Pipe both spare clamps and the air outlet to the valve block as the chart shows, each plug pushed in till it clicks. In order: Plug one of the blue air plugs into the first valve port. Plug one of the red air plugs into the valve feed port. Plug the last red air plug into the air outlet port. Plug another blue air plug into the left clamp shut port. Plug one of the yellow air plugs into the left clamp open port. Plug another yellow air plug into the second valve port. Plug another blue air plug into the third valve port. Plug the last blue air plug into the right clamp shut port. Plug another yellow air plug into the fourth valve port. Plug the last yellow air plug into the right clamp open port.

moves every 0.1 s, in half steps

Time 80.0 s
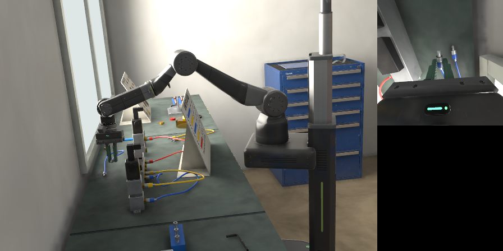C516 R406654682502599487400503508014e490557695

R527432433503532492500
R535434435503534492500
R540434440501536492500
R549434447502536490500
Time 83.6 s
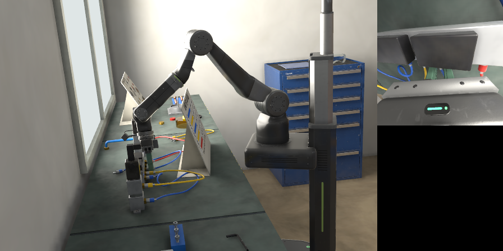C516 R447664670508596473491528596014e505539692

hold
R494496501
R500496502499502504512
R502496502
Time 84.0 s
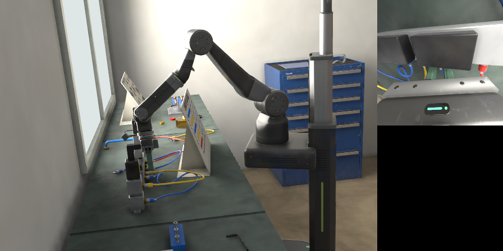C516 R447664670508596473492528596014e505538692

hold
hold
R504494503
R508482503
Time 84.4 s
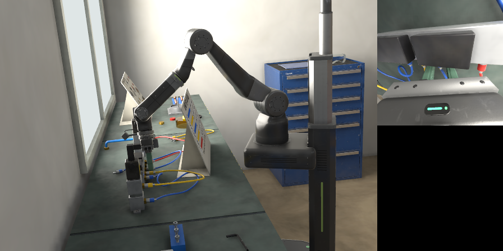C516 R447663671507596473492528596026e506538692

R511466506502500502500
R512440514505500505500
R506418523507498507504
R481414531512494512500
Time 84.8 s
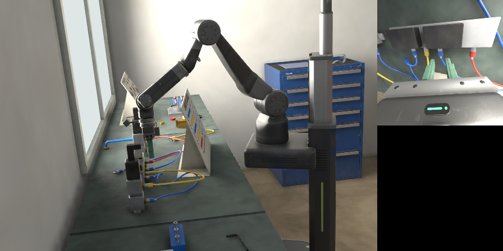C516 R448648674502597477489523597026e514530694

R452426533514488516500
R430448519511480518500
R417470503507472517500
R413494488504466515500
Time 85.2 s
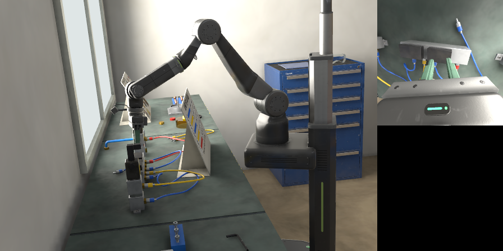C516 R434639677494598484474514595030e514529695

R416510482504464513500
R422526481506464513500
R428536482506466513500
R439544486508470511500
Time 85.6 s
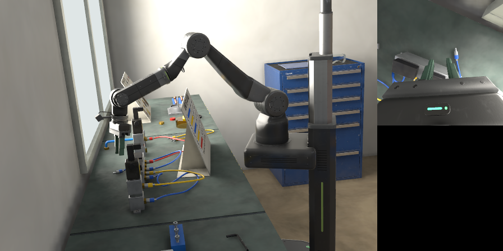C516 R416644673489598486448507585030e503541692

R453546490509476509500
R472538496505484507500
R488526498501492504500
R496510499502498502500
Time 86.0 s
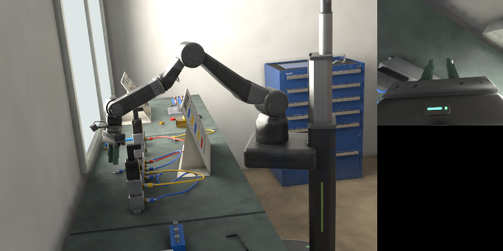C516 R408653672487598488437501577030e496550689

hold
hold
hold
R505500517496506497500
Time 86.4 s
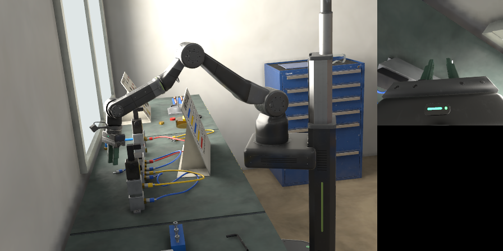C516 R408653672487598489437500578030e496550689

R509504532493514495500
R510510548489520492500
R512518555485522490500
R510530548487520490500
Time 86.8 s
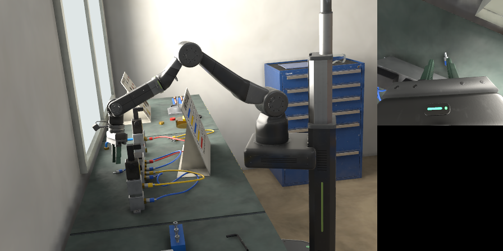C516 R410657682491598482450511586030e494550695

R508540536491516492500
R507546521494510497500
R504544513
R503532505498500500500
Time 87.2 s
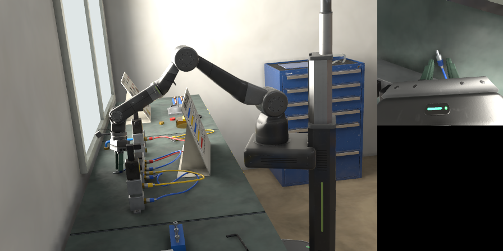C516 R411667686492597479456516588030e491554698

R502518500
R502506500
hold
R502500500
R502500500500500500470
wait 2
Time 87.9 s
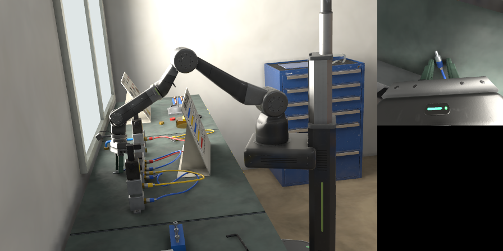C516 R410669686492597479455516588030e490556698

hold
hold
hold
hold
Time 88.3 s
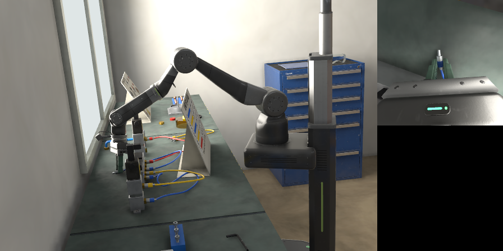C516 R410669686492597479455516588014e490556698

hold
R502480500
R504458499
R507426493498502498500
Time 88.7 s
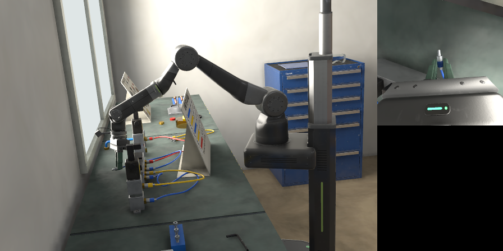C516 R411663686493597478455516588014e491553699

R510398485
R515382482497502495500
R523380481495504493500
R532384487493506493500
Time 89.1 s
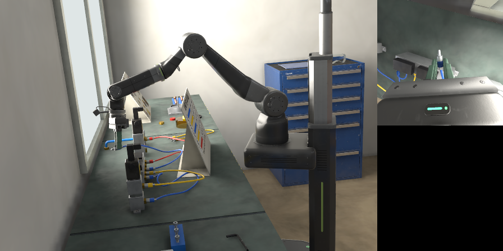C516 R414638682495597476458520589014e500542699

R541388494491508494500
R555396511488510496500
R568408531486510498500
R572426554486510498500
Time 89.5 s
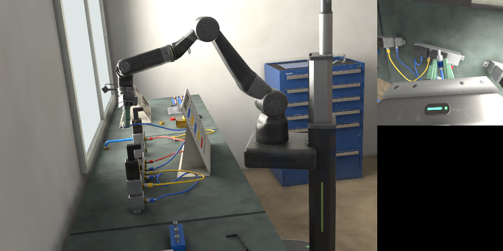C516 R427616685495594467465529589014e514527704

R571442572488510496500
R565460589488510496500
R557474600490510496500
R547492609490510496500
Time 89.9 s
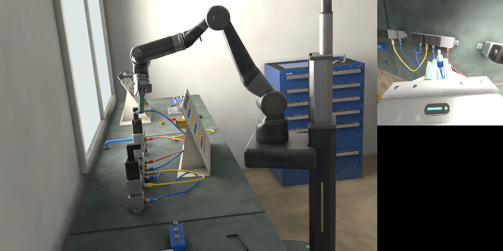C516 R440609705494591460473537589014e527517715

R541508610491508494500
R538528605491508494500
R533550598490510496500
R527572581492510497500
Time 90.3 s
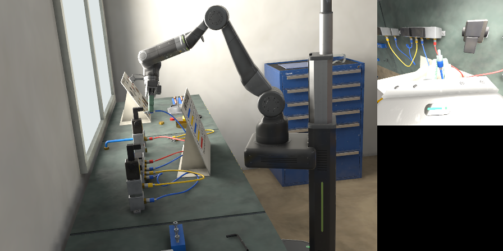C516 R447617728493588453481545587014e528517726

R522590566492510497500
R516602549492510499500
R514610537494510499500
R510612526494510499500
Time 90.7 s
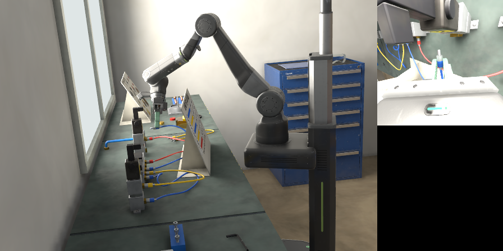C516 R451641738491585449488550586014e518525735

R503612519494508501500
R496604514496508501500
R491588507498508502500
R488560502
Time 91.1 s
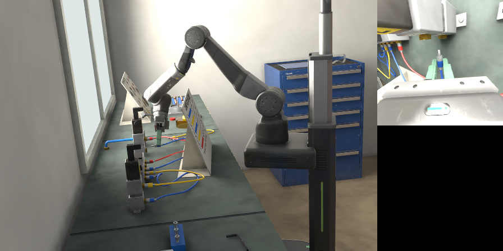C516 R449662741488584446493553584014e506537742

R488534500
R492512499
hold
hold
hold
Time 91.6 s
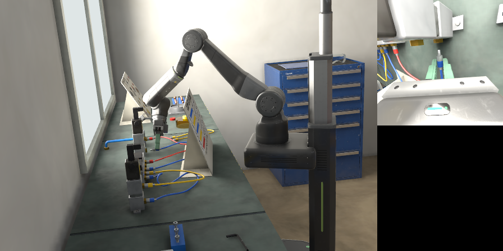C516 R447665741487584447492553585014e503541743

R496498499
R490498500
R486498500
R486498500
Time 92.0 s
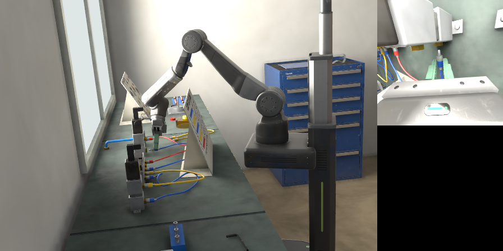C516 R445665741487584447492553585014e502541743

R486498498
R484498497
R482498497
R480498499
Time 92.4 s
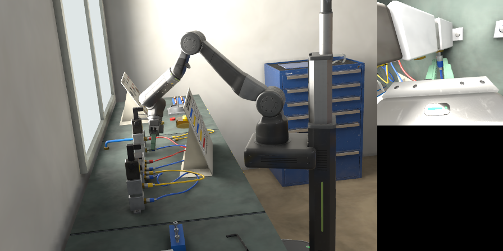C516 R442665740488584447493553585014e500543742

R478498498
R476498498
R478498498
R482498499
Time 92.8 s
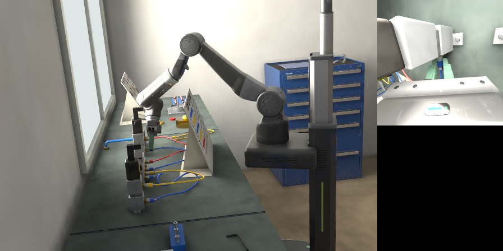C516 R440665740490584446492553584014e499545742

hold
hold
R492498501
R500498502499502504512
hold
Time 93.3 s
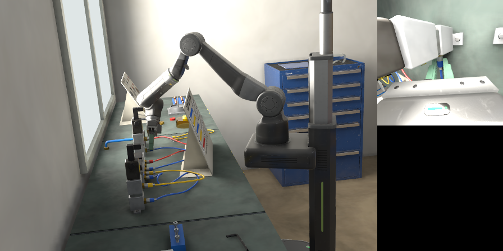C516 R440665740489584446492553584014e499544742

R500496500
hold
R504496499
R510484504
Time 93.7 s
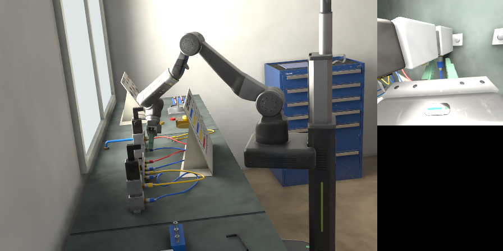C516 R440665740488583446492553584026e500544742

R517466511502498500500
R525446532508494501500
R534436556512488500504
R538440579516480499500
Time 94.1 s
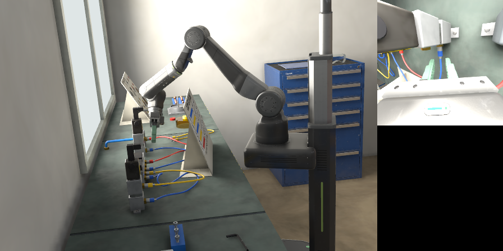C516 R445654748490586450488549586026e507537743

R538454591521476497500
R539468595523474498500
R544480594526472500500
R553494589528470502500
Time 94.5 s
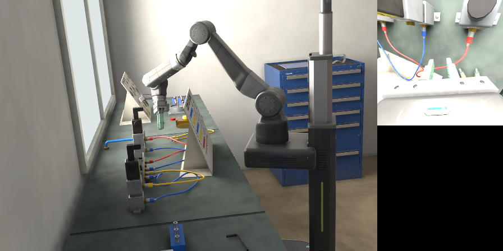C516 R454647768499593464471534590030e513532747

R562506581528468502500
R561518564526470502500
R553524549524476504500
R538526530518484503500
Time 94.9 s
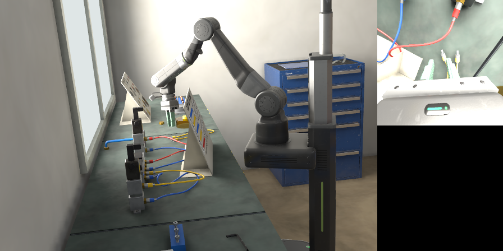C516 R466650783502598483452516586030e517529749

R522522514510492502500
R512512504
hold
hold
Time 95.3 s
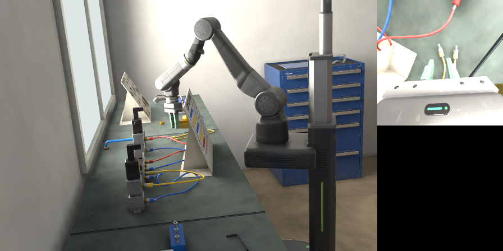C516 R469653785502599487449512585030e518529749

hold
hold
R500500498
hold
R500500498
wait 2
R499508496497490504500
R499520494494480509500
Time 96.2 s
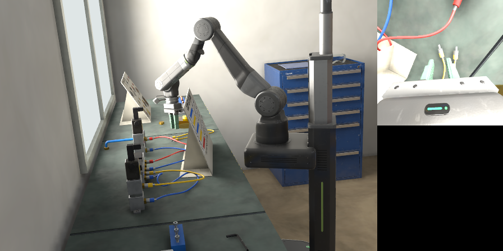C516 R469654784502599486446513583030e517530750

R499538496494482509500
R501550496495488505500
R501550496497492504500
R501544496
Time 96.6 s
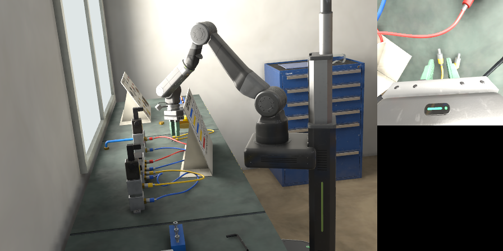C516 R468663784499598483437513577030e513535753

R502532498
R502520498
R502508498
hold
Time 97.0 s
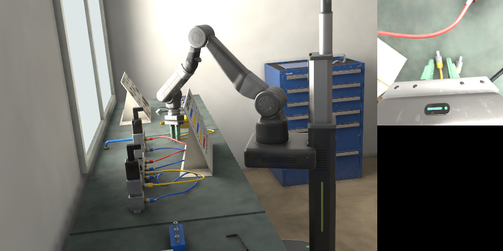C516 R468669784498598483437512576030e511538754

R500500498500500500470
hold
hold
hold
hold
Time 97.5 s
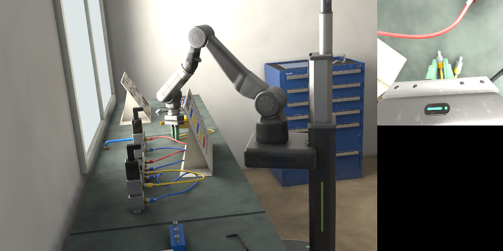C516 R468669784498598483437512576014e510538754

hold
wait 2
R500482500
R498460500
R492428497500502500500
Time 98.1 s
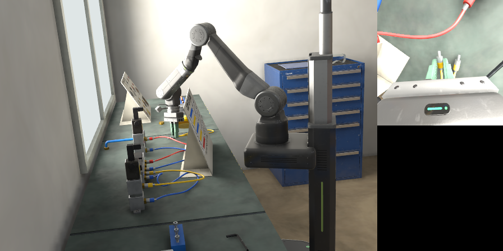C516 R468663784498598483437512577014e512536753

R485402495500504498500
R479386495498504498500
R475382492498506498500
R474382488498506498500
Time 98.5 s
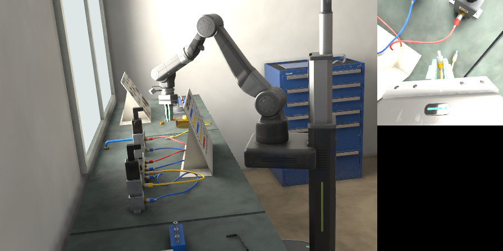C516 R462638782499598482440513579014e521526747

R472384485498506500500
R469386481498508500500
R469386477498508498500
R468388473500508498500
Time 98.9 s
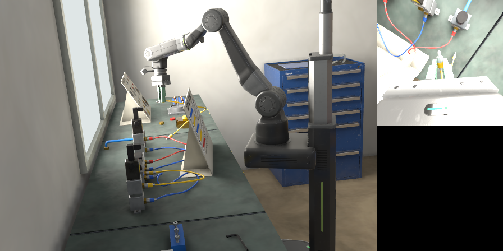C516 R455613778498598482445515582014e527521741

R467390468500508498500
R468392460498508498500
R465396452498510498500
R465404440498510500500
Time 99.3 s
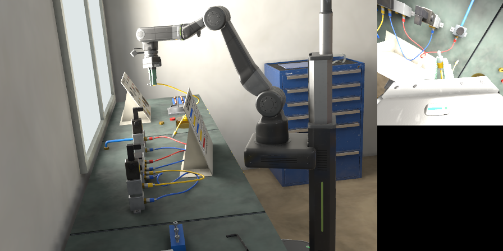C516 R447590769498598481451516586014e529518736

R465414428498510500500
R467424416498510498500
R467438406500510498500
R466452395500512498500
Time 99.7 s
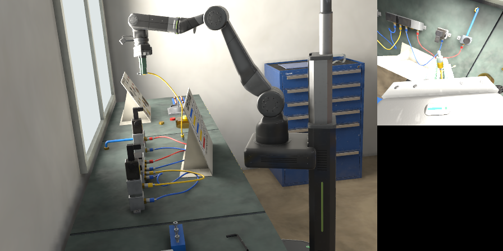C516 R439574750498598482458516590014e528518729

R469464390498512498500
R469478388498510498500
R467490387500510498500
R465500387500510500500
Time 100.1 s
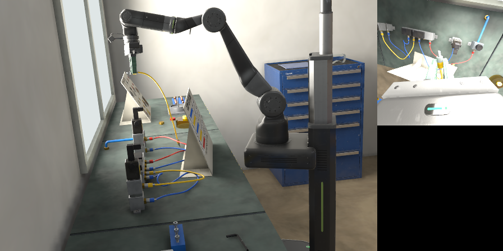C516 R431570725498598482466516593014e524519719

R463510389498508500500
R456524398498508498500
R448540409498508498500
R448564433498506500500
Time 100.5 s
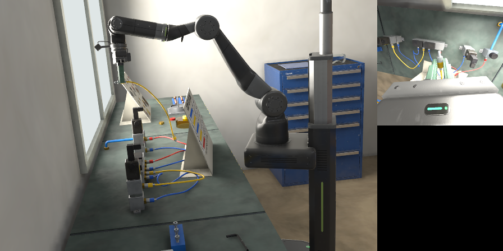C516 R420578703499598481472517594014e515526710

R457586463
R485600494498502502500
R514606514497502504500
R541604523
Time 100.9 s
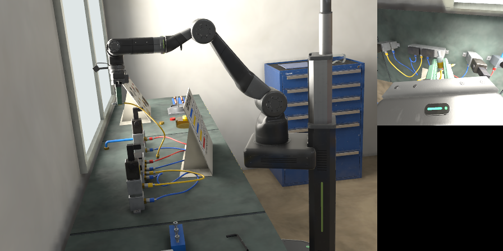C516 R418601701497598480474519595014e511529708

R555600521
R563598510500502502500
R567596499500504502500
R571594485500506500500
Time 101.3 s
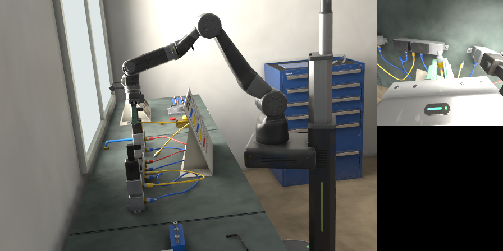C516 R432623702495598479475519595014e517524709

R571592475500508498500
R569590464501510496500
R564586456501510494500
R561586449501510494500
